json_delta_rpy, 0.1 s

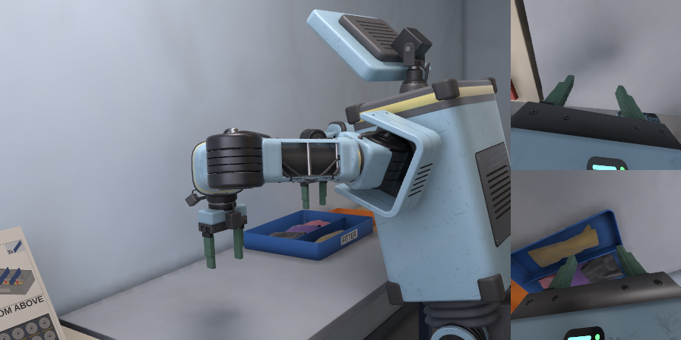R 466 -223 170, 0 3 -100, 15 99 2, 73. L 359 352 160, 1 0 -100, -10 -99 0, 77. Base. Camera -451 1272 534, 60 -78 -14, -79 -60 -5

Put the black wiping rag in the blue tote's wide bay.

{"right": {"position": {"x": -13.7, "y": 8.4, "z": 0.6}, "grip": 0.73}, "left": {"position": {"x": -4.3, "y": -0.1, "z": 1.7}, "grip": 0.75}}
